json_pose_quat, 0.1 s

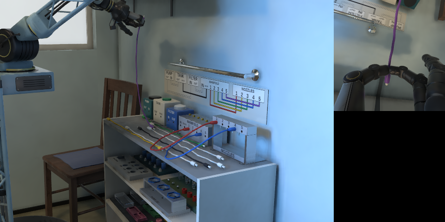R 686 86 504, 88 -1 -47, -7 99 -15, 0, tips 0 -11 157, 30 94 176, 0 6 159, -30 95 176. Camera -273 -1701 491, 52 83 -21, 85 -53 0
{"arm": {"position": [0.686, 0.086, 0.504], "rotation": [0.512, -0.066, 0.855, -0.046], "gripper": 0.000, "thumb": [0.000, -0.011, 0.157], "index": [0.030, 0.094, 0.176], "middle": [0.000, 0.006, 0.159], "ring": [-0.030, 0.095, 0.176]}}

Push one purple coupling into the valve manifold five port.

{"arm": {"position": [0.684, 0.088, 0.531], "rotation": [0.529, -0.035, 0.848, -0.031], "thumb": [0.000, 0.006, 0.146], "middle": [0.000, -0.022, 0.138], "ring": [-0.030, 0.094, 0.176]}}
